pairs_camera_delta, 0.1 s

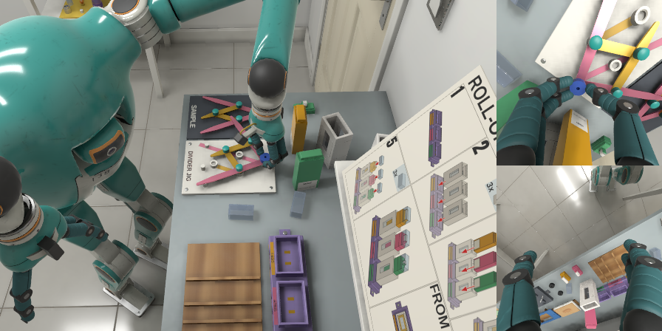R -280 158 642, 1 58 81, 49 -71 50, 126, tips 0 -75 146, 12 74 147, -12 74 147. L 39 -24 976, 1 59 81, -63 -63 46, 17, tips 0 17 146, 12 -17 146, -12 -16 146. Base. Camera 823, -1 -58 -81

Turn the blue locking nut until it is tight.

R: position x=+0 y=+0 z=+0 | L: position x=+1 y=+1 z=+0 rotation rx=+1.0 ry=-2.0 rz=-1.1 grip=-16 thumb thumb_x=+0 thumb_y=-12 thumb_z=-5 index index_x=+0 index_y=+8 index_z=-2 middle middle_x=+0 middle_y=+7 middle_z=-2 | base forward=+0 left=+0 turn_left=+0.0
